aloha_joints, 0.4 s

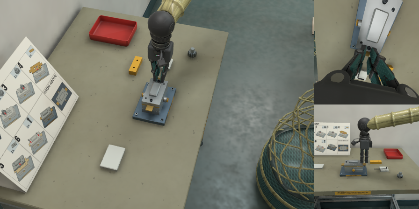R joints 118 17 60 82 120 76 -17, 832 11 94, 1 0 -100, 94 -34 1, 14. Torso joints 506. Camera 931 1039 1132, -6 -65 -76, -100 8 0
[2.065, 0.300, 1.047, 1.425, 2.098, 1.319, -0.292, 0.12, 0.506]

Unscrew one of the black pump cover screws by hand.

[2.139, 0.249, 0.938, 1.447, 2.205, 1.246, 0.508, 0.00, 0.506]
